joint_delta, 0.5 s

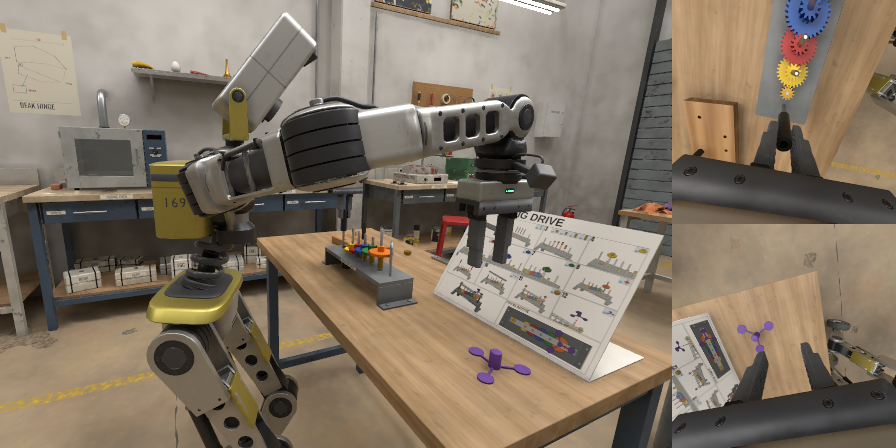R joints 110 51 -99 80 -79 99 -83, 499 -322 246, 0 0 -100, -93 -37 0, 43. L joints 125 81 -115 127 -80 95 -24, 325 327 185, 0 0 -100, -93 -37 0, 17. Torso joints 404. Base. Camera 232 -822 407, 5 97 -22, 100 -5 2

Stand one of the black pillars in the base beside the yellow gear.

L415509461513413409502483
